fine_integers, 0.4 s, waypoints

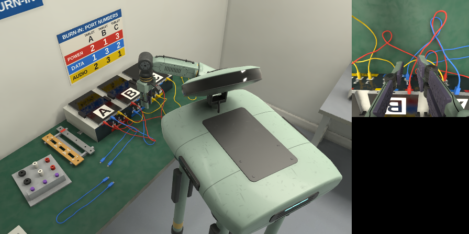R 645 62 170, 2 1 -100, -44 90 0, 27. Base. Camera -449 467 1125, 66 -34 -67, -45 -89 1
64460,6155,16962,-7025,30385,101,2658,0,0,0

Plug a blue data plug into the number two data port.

64464,6185,16950,-7027,30394,95,2658,-999,3150,393
